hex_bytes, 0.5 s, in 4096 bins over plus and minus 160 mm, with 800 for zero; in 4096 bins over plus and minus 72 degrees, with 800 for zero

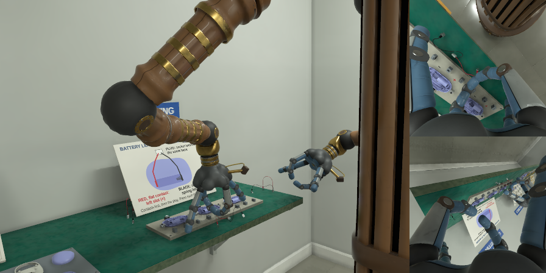R 338 361 1256, -83 54 -15, -54 -84 -10, 12, tips 0 -16 163, 146 0 158, 0 16 163, -146 0 158. L 27 402 1041, 10 99 9, 67 0 -74, 0, tips 0 7 165, 130 0 170, 0 -8 165, -129 0 170. Base. Camera 1302, -1 13 99, 100 4 0

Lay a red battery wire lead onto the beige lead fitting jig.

800800800800800800F0E800800800800800800800800800800800800800800800800800800ED58008AA8108BC80076C80075781373E800775800800800
